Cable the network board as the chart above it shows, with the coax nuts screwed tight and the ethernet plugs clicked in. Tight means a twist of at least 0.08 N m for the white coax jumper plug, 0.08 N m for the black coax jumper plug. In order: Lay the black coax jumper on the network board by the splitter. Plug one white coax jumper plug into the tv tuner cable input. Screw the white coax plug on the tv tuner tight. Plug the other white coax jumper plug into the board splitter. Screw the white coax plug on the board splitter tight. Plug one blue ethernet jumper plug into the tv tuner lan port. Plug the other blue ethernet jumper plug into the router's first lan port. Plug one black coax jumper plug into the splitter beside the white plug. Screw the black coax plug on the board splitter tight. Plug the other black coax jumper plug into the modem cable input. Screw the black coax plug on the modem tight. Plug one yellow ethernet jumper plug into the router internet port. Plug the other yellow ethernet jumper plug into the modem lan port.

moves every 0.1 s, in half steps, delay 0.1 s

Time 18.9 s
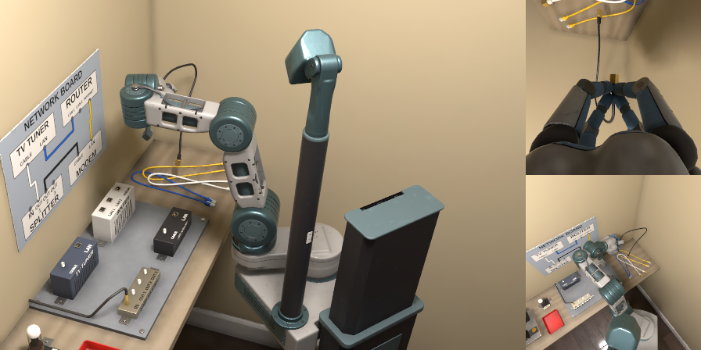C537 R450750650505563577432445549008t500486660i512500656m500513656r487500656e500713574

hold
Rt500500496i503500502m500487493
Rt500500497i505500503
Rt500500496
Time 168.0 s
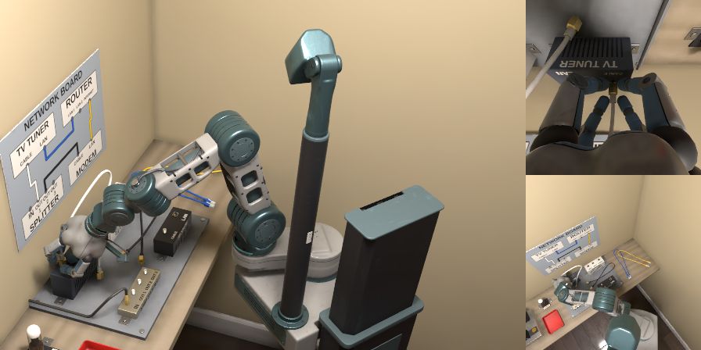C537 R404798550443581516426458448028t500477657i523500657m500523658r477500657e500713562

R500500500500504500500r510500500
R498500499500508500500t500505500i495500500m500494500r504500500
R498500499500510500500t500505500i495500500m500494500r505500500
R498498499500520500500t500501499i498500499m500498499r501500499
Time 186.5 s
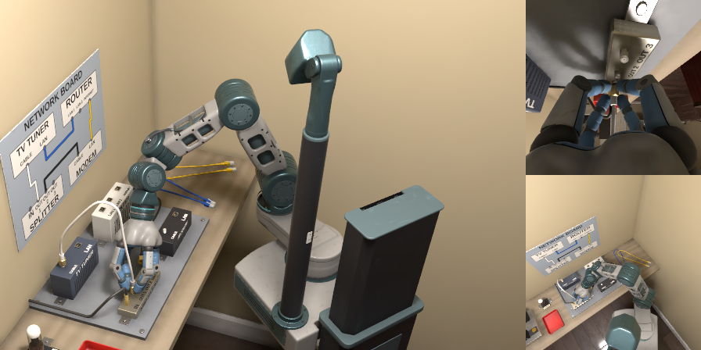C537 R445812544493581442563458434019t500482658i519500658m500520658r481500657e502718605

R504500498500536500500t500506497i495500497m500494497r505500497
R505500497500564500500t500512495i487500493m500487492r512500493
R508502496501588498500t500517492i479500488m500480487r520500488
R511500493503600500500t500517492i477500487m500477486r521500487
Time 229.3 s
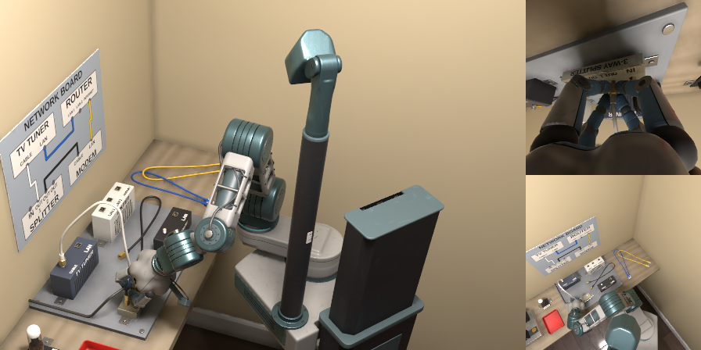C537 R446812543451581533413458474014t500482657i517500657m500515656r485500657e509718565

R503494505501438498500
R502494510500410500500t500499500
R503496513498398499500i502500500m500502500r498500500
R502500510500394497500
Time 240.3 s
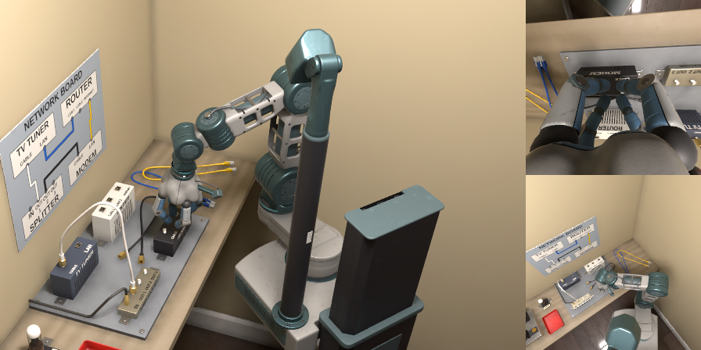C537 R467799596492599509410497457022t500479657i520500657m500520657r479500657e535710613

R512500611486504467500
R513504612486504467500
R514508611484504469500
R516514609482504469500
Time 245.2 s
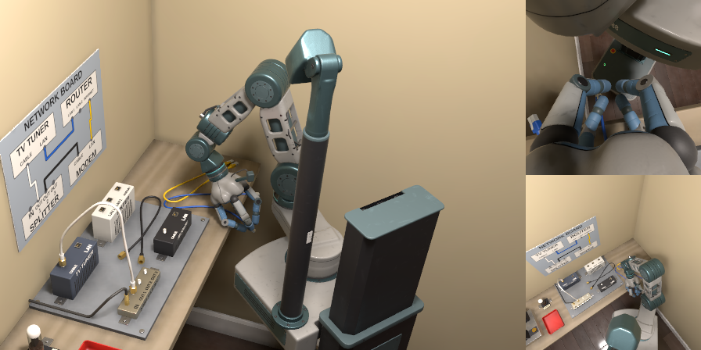C537 R514825620554580473418543462018t500481657i519500657m500518657r473500661e520715626

Rr505500498
Rr505500498
Rr504500498
Rt500496500i504500500m500505500r498500499
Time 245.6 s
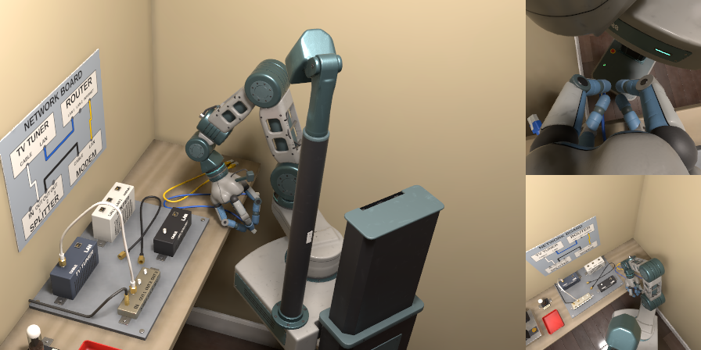C537 R514825620554580473418543462018t500481657i519500657m500518657r479500658e520715626

R499500502
R496500502r496500500
R496500502r497500500
R496500502m500504501
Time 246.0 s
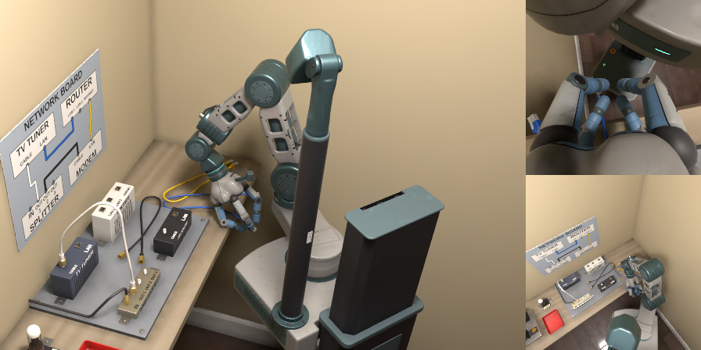C537 R514825620554580473418543461024t500477657i522500657m500520656r477500657e520715626

hold
Rm500505502
hold
Rm500505502
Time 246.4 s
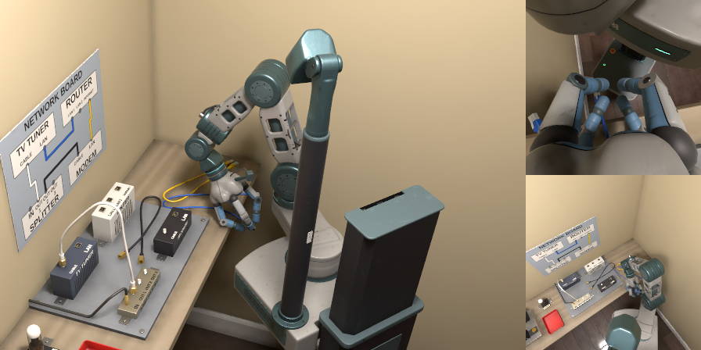C537 R514825621554580473418542461025t500477657i523500657m500521656r476500657e520715626

Rm500505502r500500501
Rm500506502
R499496502
R499484502500498500500
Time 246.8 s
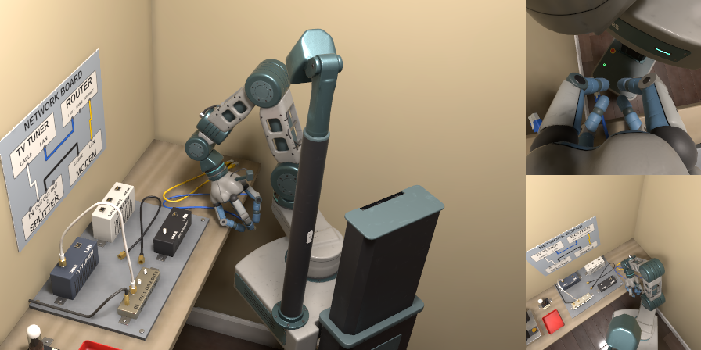C537 R514825621554580473418542461026t500477657i523500657m500522657r476500658e520715626

R501476506500492500500
R498476514500480500500m500499500
R495482522501472498500m500497499r501500499
R495484525501468498500
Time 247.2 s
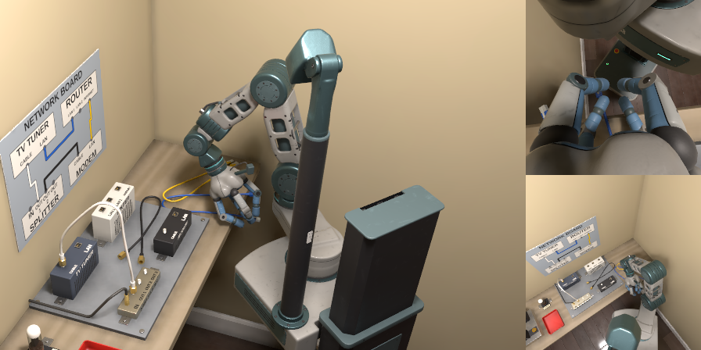C537 R513821622555580477421542456030t500477657i523500657m500526659r476500658e523714625

R496488520501472498500
R498492514500480500500
R498496509500488500500
R499498504
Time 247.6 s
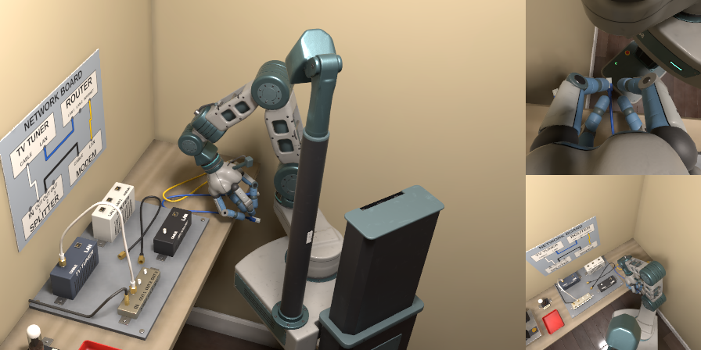C537 R513818627559580488431542441028t500477657i523500657m500524658r477500657e523714623

hold
hold
R512512502507494498500
R519524503512490495500
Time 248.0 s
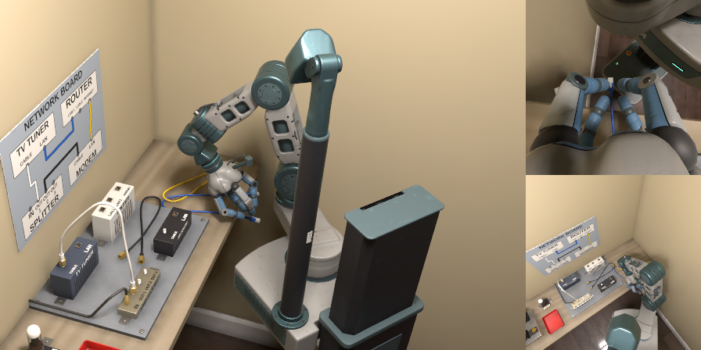C537 R513818628559580490433543440028t500477657i523500657m500524658r477500657e523714622

R516526503
R509524502504498498500
R503520503
R499514502
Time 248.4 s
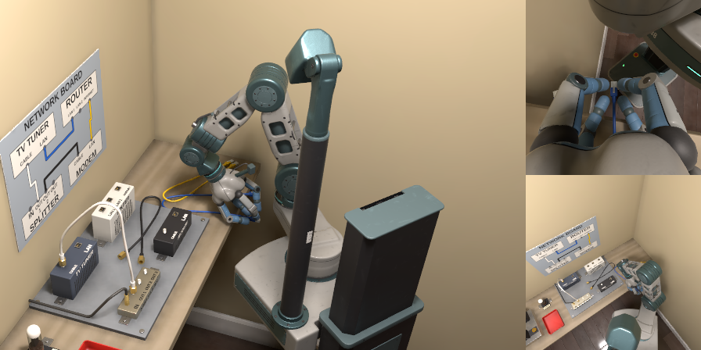C537 R516823628562579497436548440028t500477657i523500657m500524658r477500657e519715621

R497508500
hold
Rm500499500r499500501
hold
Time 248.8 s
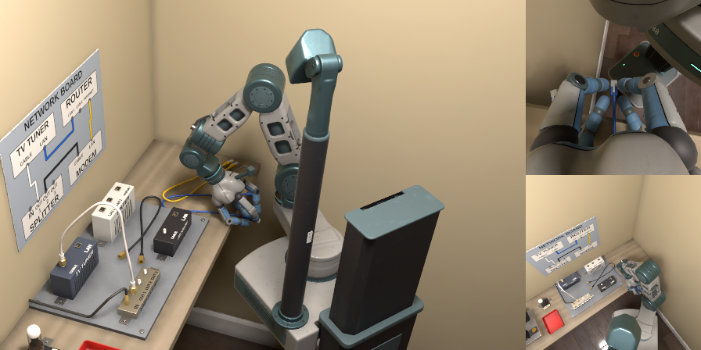C537 R516825629562579497436548440027t500477657i523500657m500523658r478500657e518716621

Rt500507500i493500500m500493500r507500500
Rm500489496r507500500
Rm500488496r511500496
Rt500502500m500487495r513500494
Rm500488494r515500492
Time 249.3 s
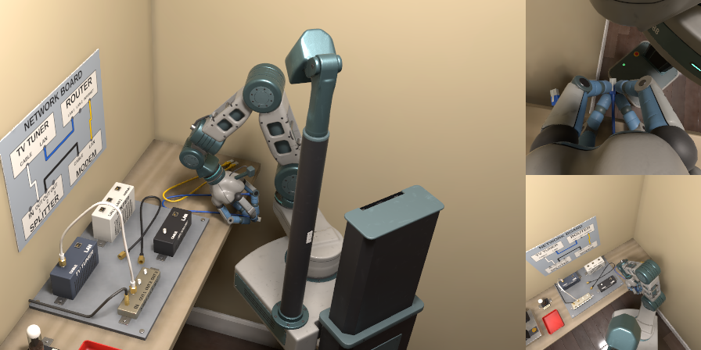C537 R515825629562579497436548440013t500484657i517500657m500515656r483500657e517716621

Rt500501501m500487494
Rt500502501
Rt500503500i498500500r513500493
Ri499500500
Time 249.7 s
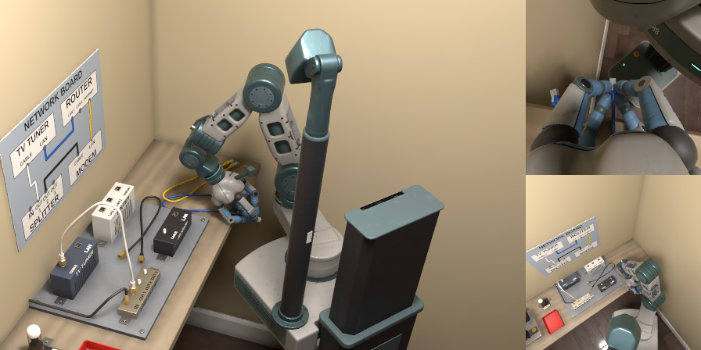C537 R515825629562579497436548440011t500484659i516500658m500514656r485500656e517716621

Rt500503498
hold
hold
hold
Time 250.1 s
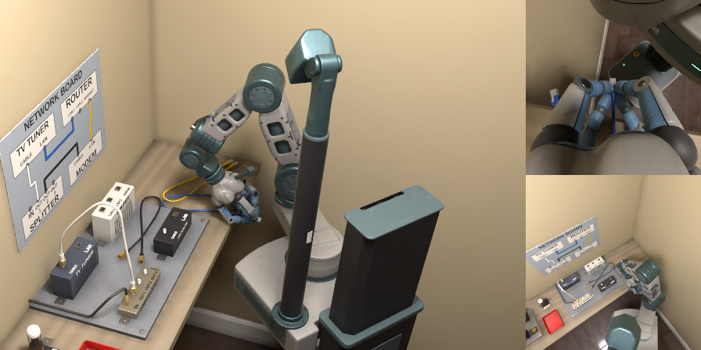C537 R515825629562579497436548440011t500484658i516500658m500514656r485500656e517716621

R500496500
R500490500
R500482500
R502478501
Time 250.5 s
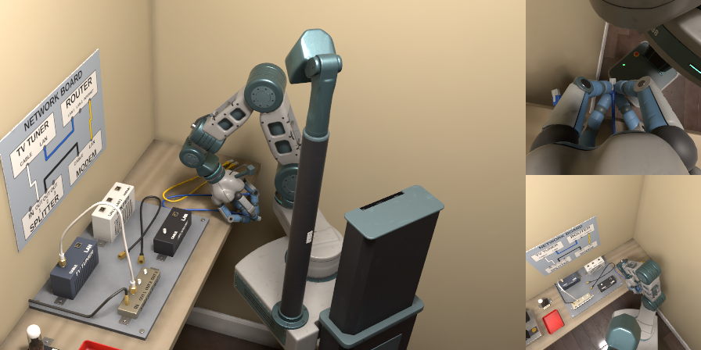C537 R515823629562579497436548440011t500484658i516500658m500514656r485500656e518716621

R502472501
R501470498
R498480499
R500494500
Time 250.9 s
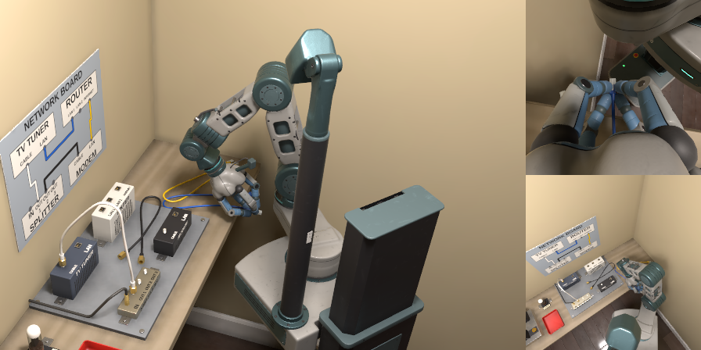C537 R516818629561579497436548440011t500484658i516500658m500514656r485500656e523714621

hold
hold
hold
hold
R495482503501500508500
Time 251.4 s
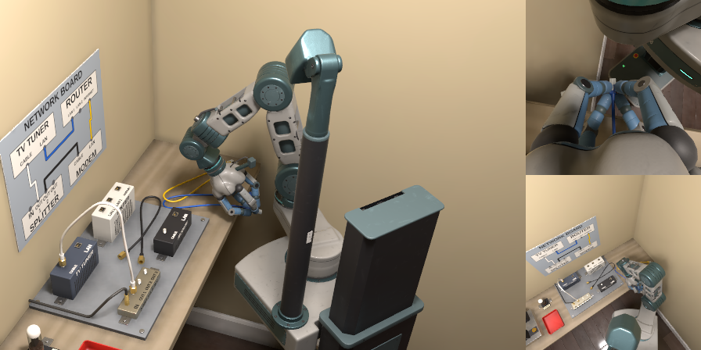C537 R516817629562579497436548440011t500484658i516500658m500514656r485500656e523714621

R488464505503502518500
R477450509506504531500
R466444513508506538500
R457444517508506540500
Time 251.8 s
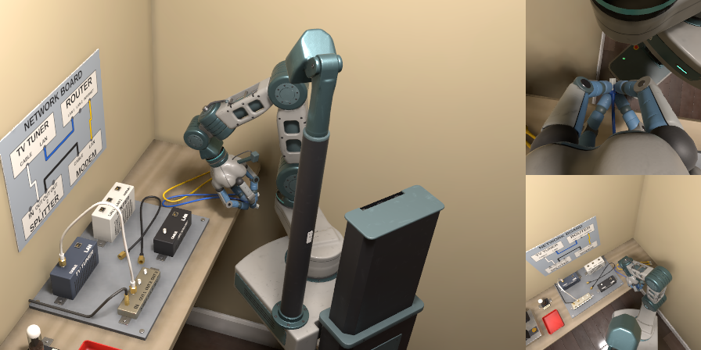C537 R514813629554584498431543441011t500484658i516500658m500514656r485500656e535711620

R452450520508506543500
R446456520510506545500
R445460519510506545500
R442464519508504543500
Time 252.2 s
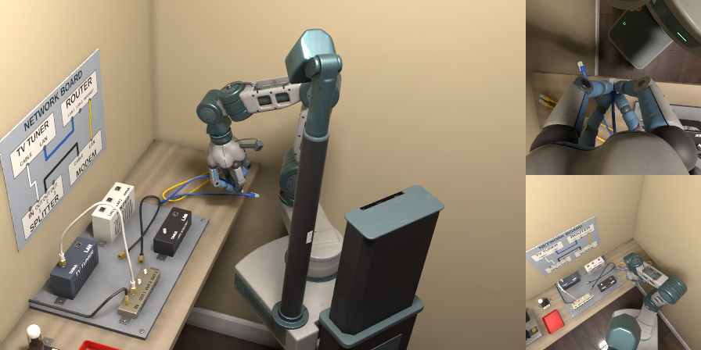C537 R501800634521598503417520447011t500484658i516500658m500514656r485500656e553711618

R441466521509504542500
R439466520509506542500
R439466517509506542500
R442466517508504543500
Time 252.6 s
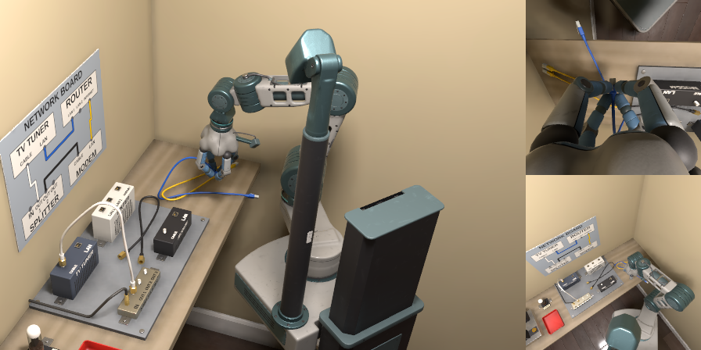C537 R488793638491599509413496451011t500484658i516500658m500514656r485500656e562712617

R443464515508504543500
R443462512508506543500
R444462511508506543500
R450462507508504540500
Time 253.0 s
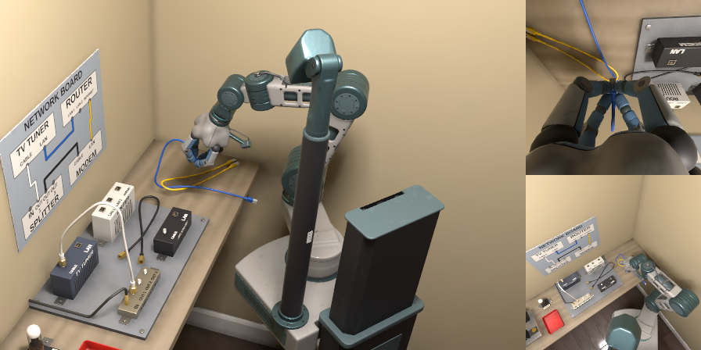C537 R474785642461591516416472453011t500485658i516500658m500514656r485500656e569714615

R459464505507504535500
R471474504504504527500
R480482502503502518500
R489490501502500510500
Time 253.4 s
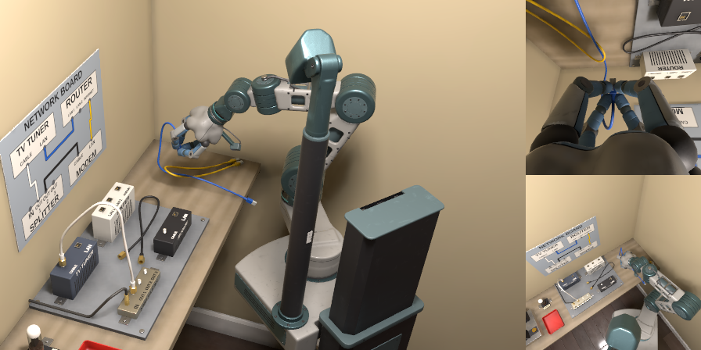C537 R465778643442578521423456454011t500485658i516500658m500514656r485500656e573715615

R496496499502500504500
hold
R500500500
hold
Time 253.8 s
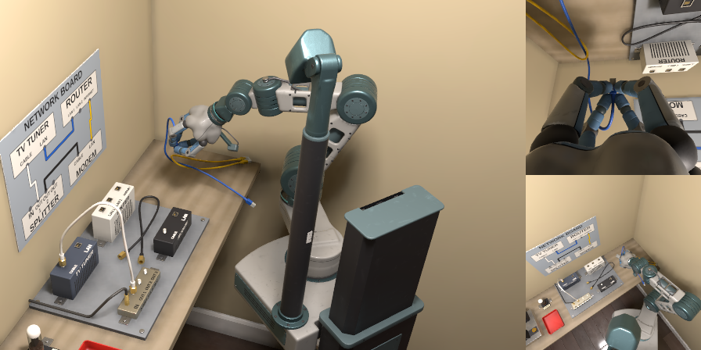C537 R463776643437574523426451454011t500485658i516500658m500514656r485500656e574716615

hold
R490484499
R480468499502500501500
R470452498
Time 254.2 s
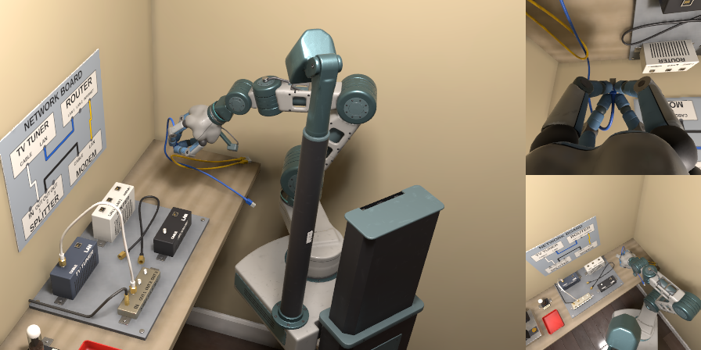C537 R463776643437574523426451454011t500485658i516500658m500514656r485500656e573716615

R464438496
R464432496
R464432496e464490509
R467430496500500500500
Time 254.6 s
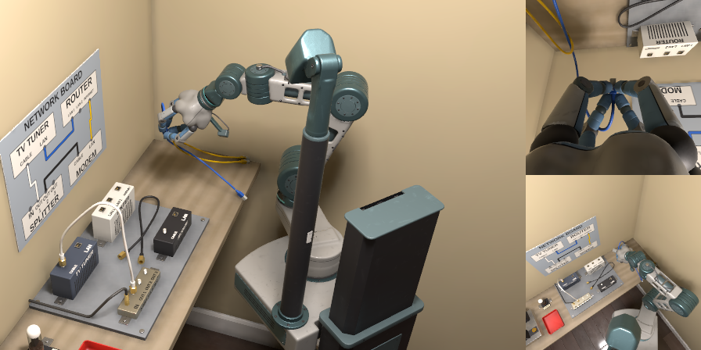C537 R455763643437574523426451454011t500485658i516500658m500514656r485500656e567714616

R470428496
R473426495
R477428494
R484434494
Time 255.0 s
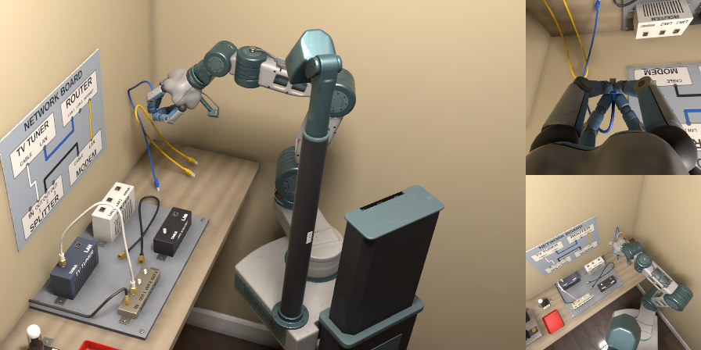C537 R450749642437574523426451454011t500485658i516500658m500514656r485500656e559713616

R488442495500500500500
R493456496
R496470499
R497484500
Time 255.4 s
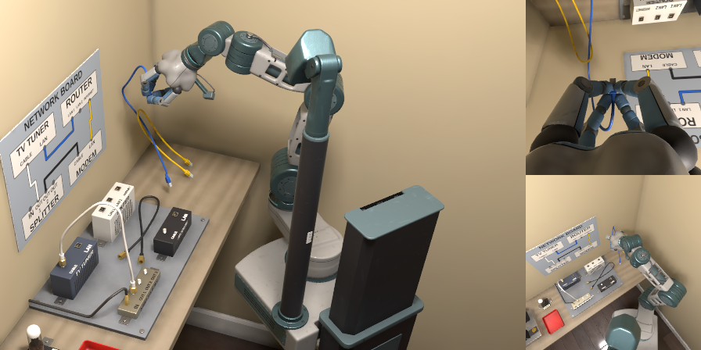C537 R446735641437575522426451454011t500485658i516500658m500514656r485500656e553712615

hold
hold
hold
hold
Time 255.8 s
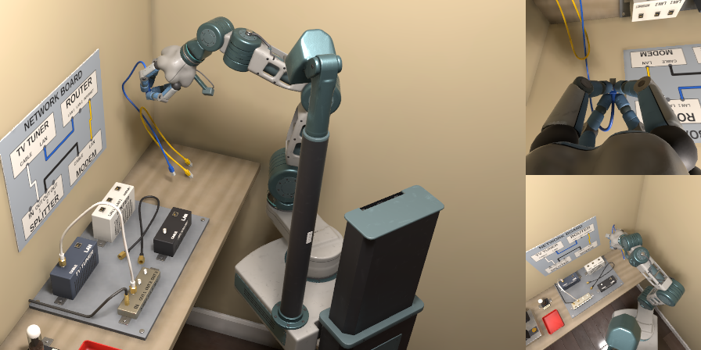C537 R446733641437574523426451454011t500485658i516500658m500514656r485500656e551712615

hold
hold
hold
hold
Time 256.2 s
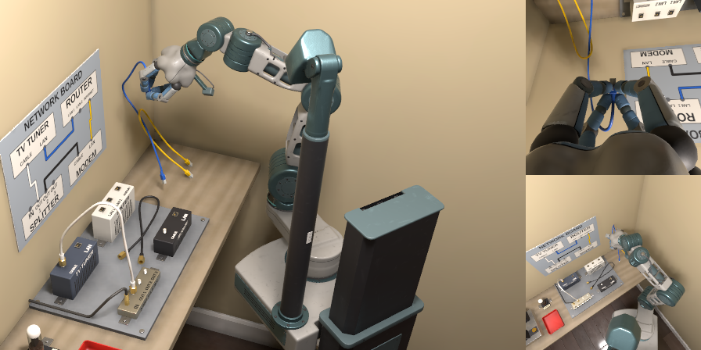C537 R446733641437574523426451454011t500485658i516500658m500514656r485500656e551712615

hold
hold
hold
hold
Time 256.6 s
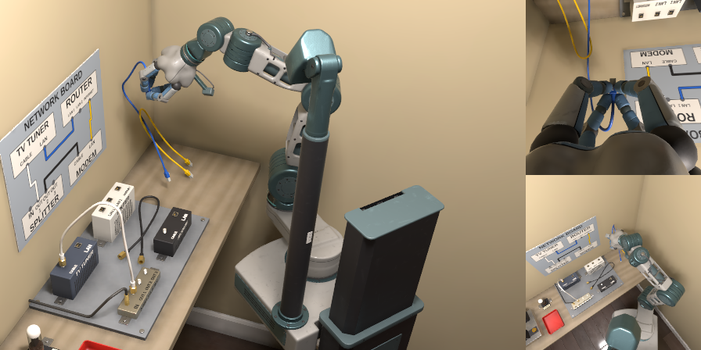C537 R446733641437574523426451454011t500485658i516500658m500514656r485500656e551712615

hold
hold
hold
hold
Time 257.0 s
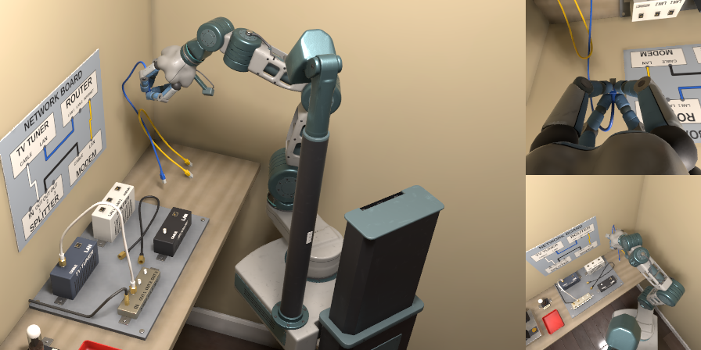C537 R446733641437574523426451454011t500485658i516500658m500514656r485500656e551712615

hold
hold
hold
hold
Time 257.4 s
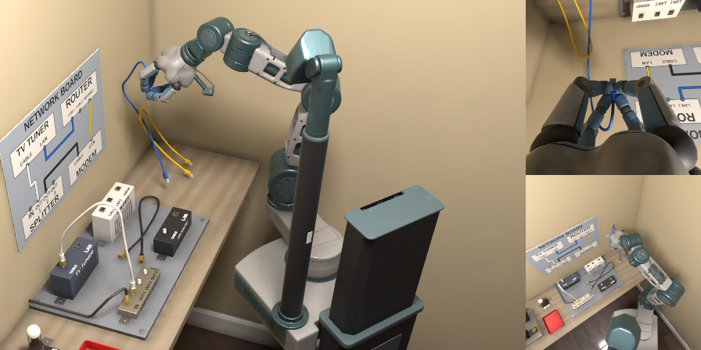C537 R446733641437574523426451454011t500485658i516500658m500514656r485500656e551712615

hold
hold
hold
hold
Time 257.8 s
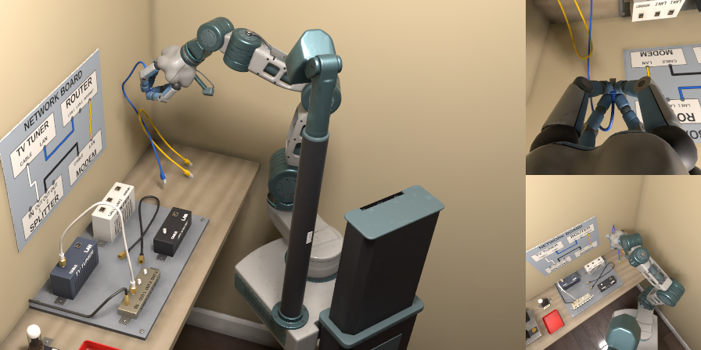C537 R446733641437574523426451454011t500485658i516500658m500514656r485500656e551712615

hold
hold
hold
hold
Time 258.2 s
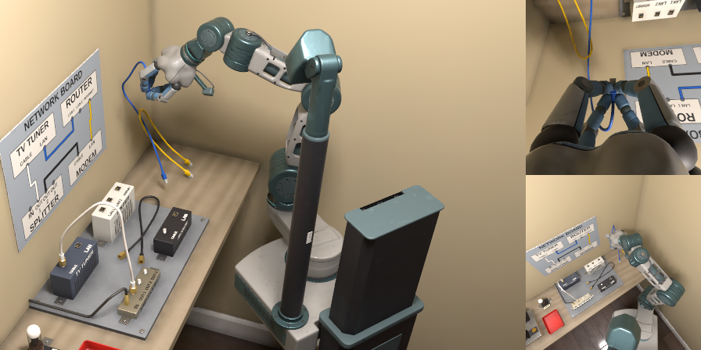C537 R446733641437574523426451454011t500485658i516500658m500514656r485500656e551712615

hold
hold
hold
hold
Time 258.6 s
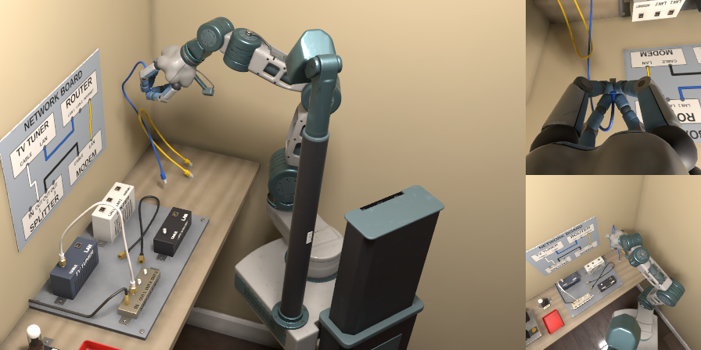C537 R446733641437574523426451454011t500485658i516500658m500514656r485500656e551712615

hold
hold
hold
R493486499502500504500
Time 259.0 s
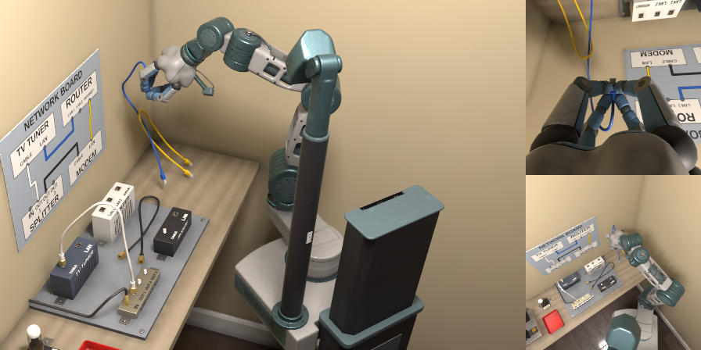C537 R446733641437574523426451454011t500485658i516500658m500514656r485500656e551712615

R484472500505500509500
R479458501506500515500
R476450504506500518500
R479442503507500519500
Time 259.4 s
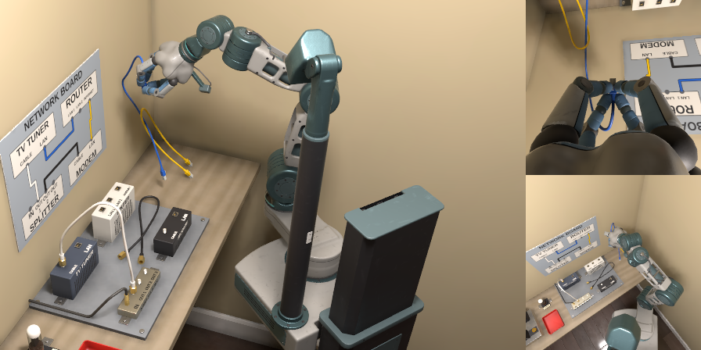C537 R443727641433570524429448453011t500485658i516500658m500514656r485500656e550712615

R480440502509500518500
R486438501507500516500
R490438502506500515500
R493438499506500515500
